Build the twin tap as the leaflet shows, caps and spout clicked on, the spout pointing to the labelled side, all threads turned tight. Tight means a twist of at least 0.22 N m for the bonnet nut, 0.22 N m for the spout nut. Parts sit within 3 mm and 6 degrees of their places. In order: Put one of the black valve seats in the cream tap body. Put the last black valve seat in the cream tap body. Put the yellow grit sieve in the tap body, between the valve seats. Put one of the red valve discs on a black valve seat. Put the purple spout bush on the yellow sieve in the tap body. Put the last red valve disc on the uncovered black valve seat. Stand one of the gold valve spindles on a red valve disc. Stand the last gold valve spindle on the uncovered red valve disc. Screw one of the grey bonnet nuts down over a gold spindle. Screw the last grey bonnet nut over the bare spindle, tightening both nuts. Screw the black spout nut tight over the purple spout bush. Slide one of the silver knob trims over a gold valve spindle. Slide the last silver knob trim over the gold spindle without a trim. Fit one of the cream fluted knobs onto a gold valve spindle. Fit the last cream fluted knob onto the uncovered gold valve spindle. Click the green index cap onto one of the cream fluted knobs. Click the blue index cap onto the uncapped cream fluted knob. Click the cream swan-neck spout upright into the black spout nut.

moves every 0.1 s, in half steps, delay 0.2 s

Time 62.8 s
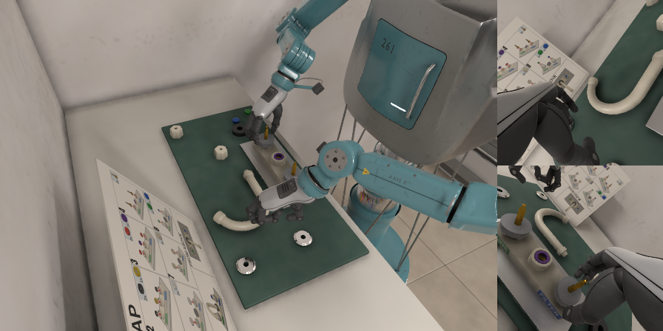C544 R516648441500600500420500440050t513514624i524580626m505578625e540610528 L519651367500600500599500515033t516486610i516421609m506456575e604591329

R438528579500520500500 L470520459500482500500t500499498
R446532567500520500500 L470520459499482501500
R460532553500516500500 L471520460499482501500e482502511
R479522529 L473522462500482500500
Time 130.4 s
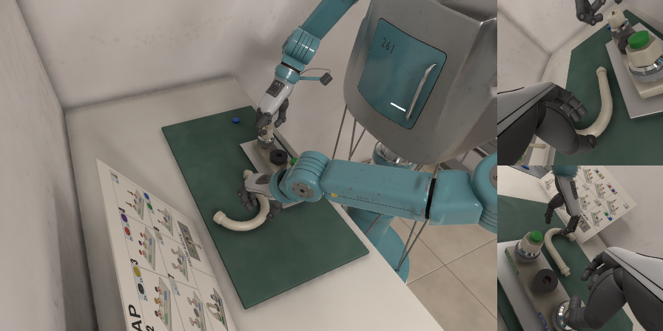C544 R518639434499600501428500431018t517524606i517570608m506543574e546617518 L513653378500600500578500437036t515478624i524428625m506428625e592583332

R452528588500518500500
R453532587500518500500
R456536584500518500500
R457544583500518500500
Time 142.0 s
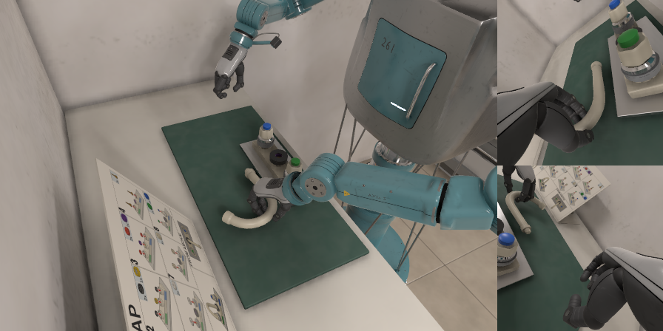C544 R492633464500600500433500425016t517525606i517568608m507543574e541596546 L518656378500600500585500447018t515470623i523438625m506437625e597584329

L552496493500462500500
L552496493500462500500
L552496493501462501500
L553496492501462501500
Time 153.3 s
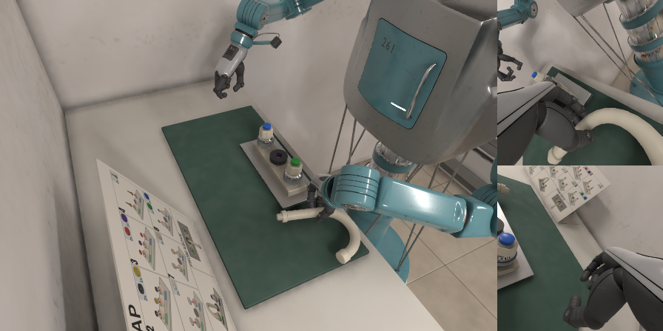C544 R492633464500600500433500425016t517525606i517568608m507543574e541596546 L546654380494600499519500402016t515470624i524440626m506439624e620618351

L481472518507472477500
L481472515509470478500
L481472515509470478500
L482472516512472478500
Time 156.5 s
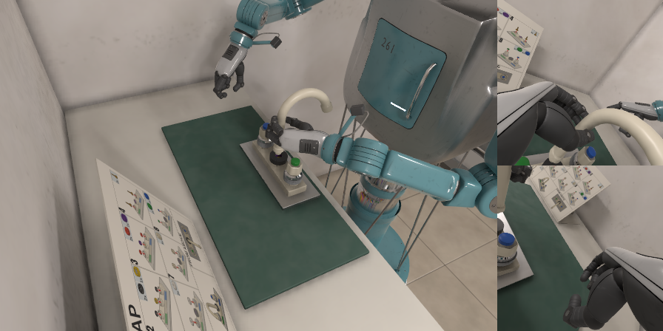C544 R492633464500600500433500425016t517525606i517568608m507543574e541596546 L525622420467521592594499534016t515471624i524441625m506439624e632628374

L507514504509490502500
L503506503504494501500
Lt505480494i498511496m499507497
Lt505481494
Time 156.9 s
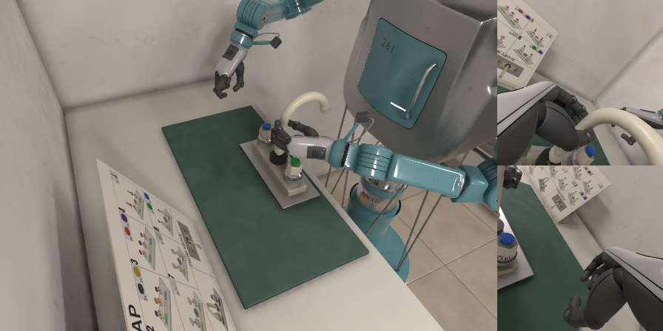C544 R492633464500600500433500425016t517525606i517568608m507543574e541596546 L526625421457512590590498543016t515471624i524441625m506439624e640628379

hold
hold
hold
hold
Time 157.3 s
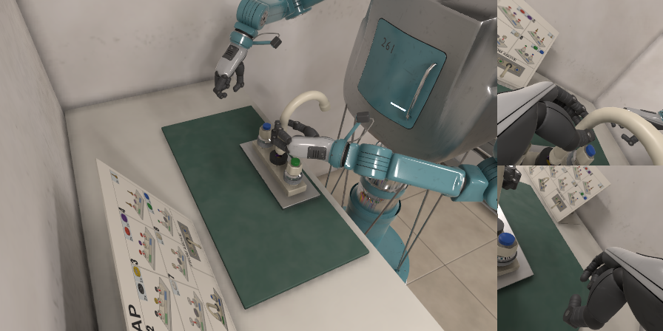C544 R492633464500600500433500425016t517525606i517568608m507543574e541596546 L526625421457512589590498544016t516471624i524440625m506439624e640628380

L500498500
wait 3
L497504497
L494506497
L496506499t503481494m500506498
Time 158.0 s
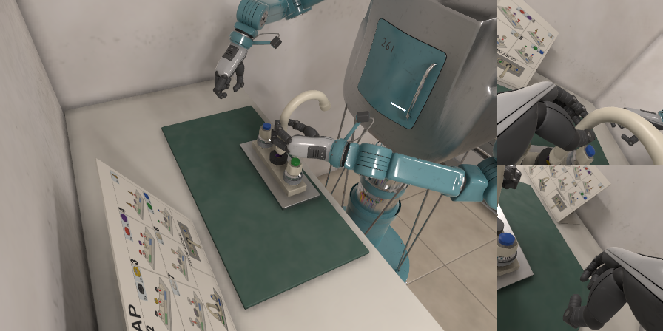C544 R492633464500600500433500425016t517525606i517568608m507543574e541596546 L526625421457512589590498544016t516471624i524440625m506439624e640628380

L500506500
L500506500
L500508500
L500510500
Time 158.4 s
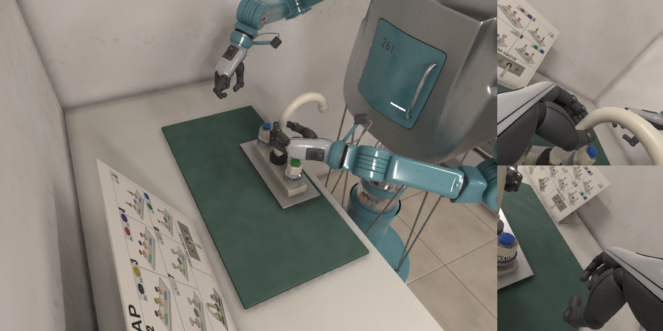C544 R492633464500600500433500425016t517525606i517568608m507543574e541596546 L526626420457512589590498544016t516471624i524440625m506439624e640628379

L500510500
L500506500
Lt503479493i497513496m500508497
Lt503476492i497514495m500509496
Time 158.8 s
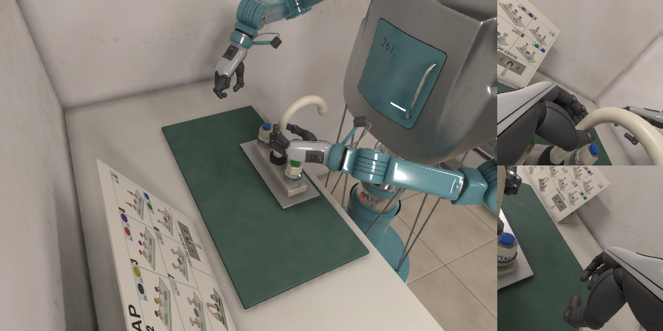C544 R492633464500600500433500425016t517525606i517568608m507543574e541596546 L526628420457512589590498544016t516471624i524440625m506439625e639628377

Lt503474490i497515494m499510495
L500502500
L500492500500502500500m499510496
L500482500
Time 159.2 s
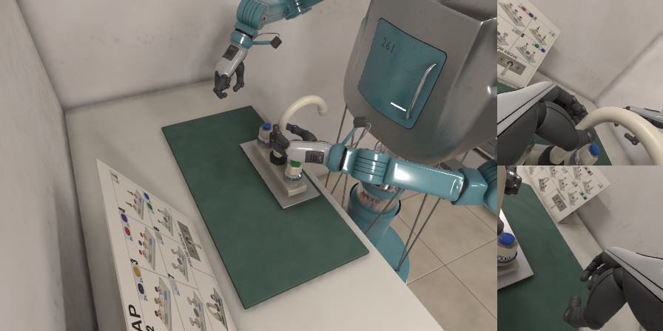C544 R492633464500600500433500425016t517525606i517568608m507543574e541596546 L526628420457512589590498544016t517471624i524440626m507439624e639628377

L500484500t503477492i497514495m500509497
Lt502482494i498511496m500507497
hold
hold
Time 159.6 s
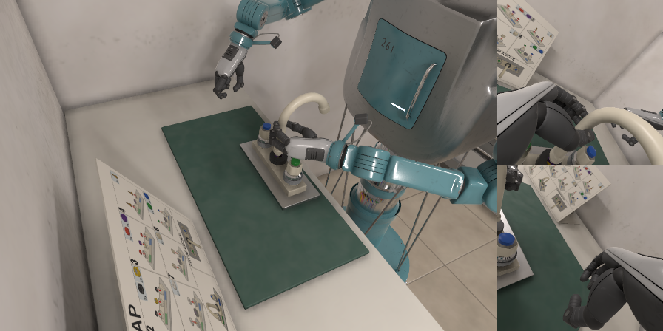C544 R492633464500600500433500425016t517525606i517568608m507543574e541596546 L526626420457512590590498543016t516470624i524440626m506439625e639628378

L503500500t503481494
L506500500
L506502500
L501504499
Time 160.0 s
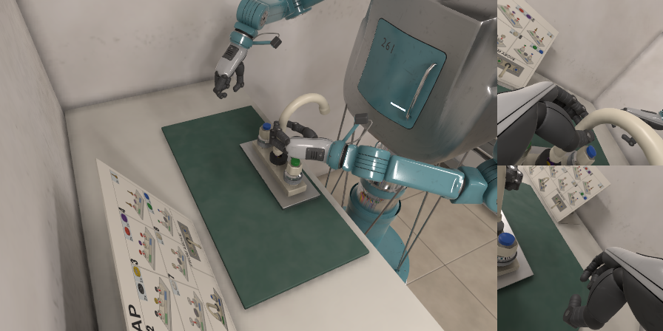C544 R492633464500600500433500425016t517525606i517568608m507543574e541596546 L526626420457512590590498543016t515471624i524440626m507439625e639628378

L500506500
L500508500
L500510500
L500510500
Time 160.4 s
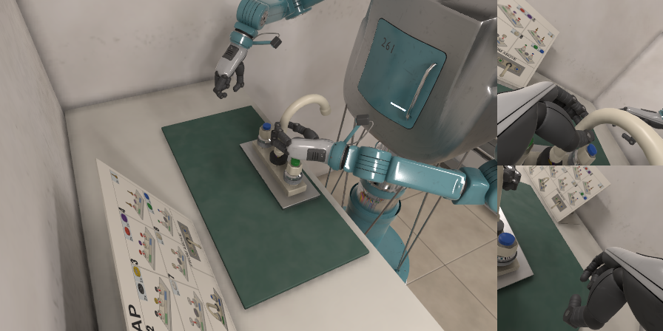C544 R492633464500600500433500425016t517525606i517568608m507543574e541596546 L526626420457511590590498543016t515471624i524441626m507439625e640628377

L500506500
hold
hold
L499504501498502496500t504471489i497516494m499512495
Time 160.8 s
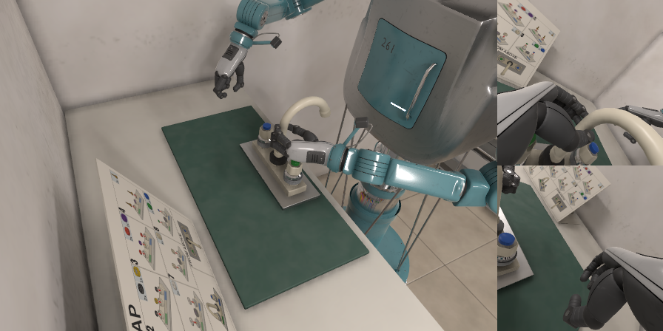C544 R492633464500600500433500425016t517525606i517568608m507543574e541596546 L526628420457511590590498543016t516471624i524441626m507439624e640627376

L497506506495506493500t506462482i496521491m498516492
L499508504t506460480i495522490m498518491
L499512501t506459480i495523490m498519491
L500518500
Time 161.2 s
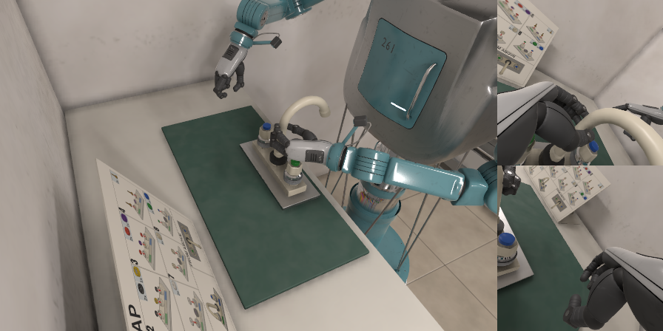C544 R492633464500600500433500425016t517525606i517568608m507543574e541596546 L526628421460514590591497541015t516470624i526441625m506439624e639628377

L500524500t504458479i491522489m500518491
L501526501t506460480i499523490m502519490
L504534501
L504536501t501460480m497518491
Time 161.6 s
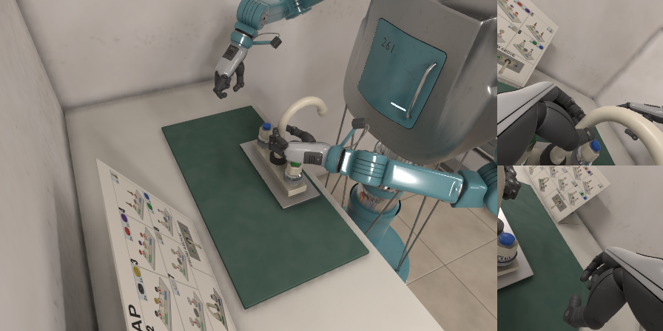C544 R492633464500600500433500425016t517525606i517568608m507543574e541596546 L526630421459513590591498541015t518470624i519440626m506440624e638627375

L504540501
L504538501
L504532501
L506514503
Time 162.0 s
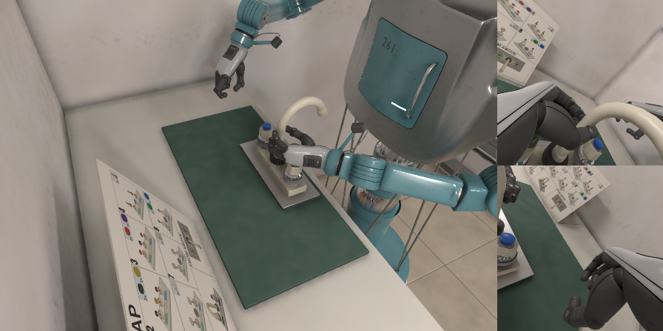C544 R492633464500600500433500425016t517525606i517568608m507543574e541596546 L526632421459512590591499541015t523470624i519440626m504440624e638627372

L506498503
L504492501
L503490500
hold
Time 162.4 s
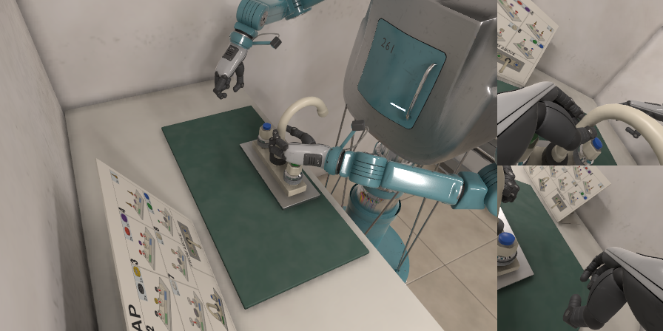C544 R492633464500600500433500425016t517525606i517568608m507543574e541596546 L526631421460514590591498541015t521469624i518440626m502439625e638627374

Lt502460480i502523490
hold
hold
L500500497t501478493i498512496m503511496
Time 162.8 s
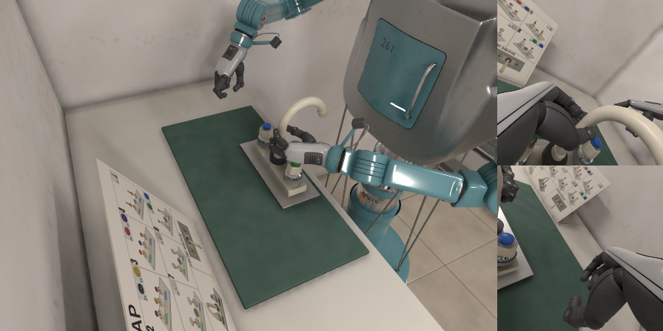C544 R492633464500600500433500425016t517525606i517568608m507543574e541596546 L526631421460515590591497541015t519469624i521440626m501439625e639628376

L500504497t500499500i496501500m500501500
Lt500501500i496499500m499499500
L501504499t500501500i497498500m499498500
Lt500501499i499497499m499498499
